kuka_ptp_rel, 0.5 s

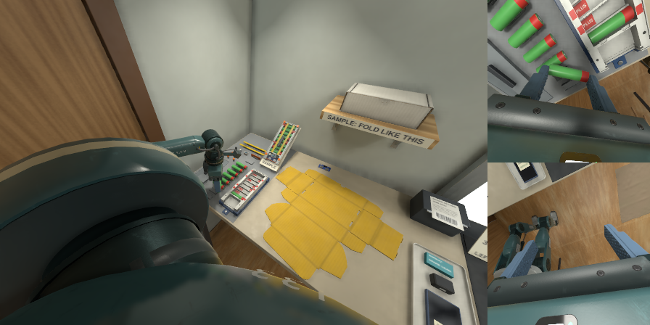R joints 30 107 -6 123 -63 102 -150, 284 -394 366, 0 0 -100, 0 -100 0, 110. L joints -23 69 11 109 -113 85 -24, 320 466 66, 0 1 -100, -62 -78 -1, 63. Torso joints 443. Base. Head 47 41. Camera 87 62 577, 51 55 -66, 73 -68 0

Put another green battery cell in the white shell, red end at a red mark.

R: PTP_REL {A1 -0.03, A2 0.00, A3 0.13, A4 -0.04, A5 0.05, A6 0.08, A7 0.01}
L: PTP_REL {A1 15.02, A2 3.94, A3 -17.42, A4 0.89, A5 1.59, A6 -1.92, A7 -43.37}
L: GRIP(55.5)
